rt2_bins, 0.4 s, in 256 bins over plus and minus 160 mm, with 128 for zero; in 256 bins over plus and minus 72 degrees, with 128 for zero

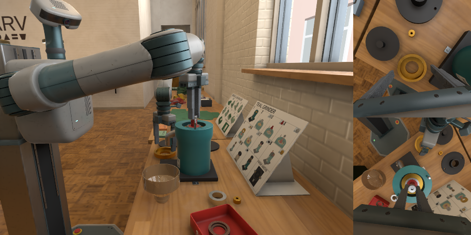R 572 7 250, 0 -1 -100, 67 74 0, 26. L 438 185 55, 0 0 -100, 65 -76 0, 126. Base. Camera 508 -823 449, -1 97 -24, 100 0 -2

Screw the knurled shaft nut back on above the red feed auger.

0 128 128 128 128 128 43 222 128 128 128 128 128 128 4 128 128 128
